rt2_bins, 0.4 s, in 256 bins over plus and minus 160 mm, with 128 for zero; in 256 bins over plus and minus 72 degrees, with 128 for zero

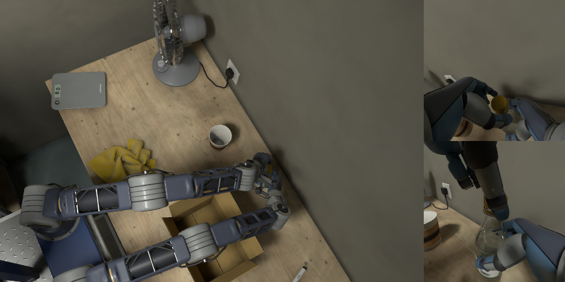R 920 -59 1020, -16 68 -72, 97 25 2, 54, tips 13 8 105, 17 74 107, 3 74 106, -11 73 103. L 919 -60 1114, 31 -30 -90, -69 -72 0, 27, tips 13 -12 105, 13 -67 106, 5 -37 61, -8 -33 54. Camera 422 -279 2505, 25 27 -93, 87 -48 9

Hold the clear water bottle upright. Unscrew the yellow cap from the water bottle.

0 128 127 128 128 128 128 131 128 128 128 128 128 128 128 128 128 128 128 128 128 126 128 127 128 74 191 127 124 128 128 133 128 128 128 128 128 128 129
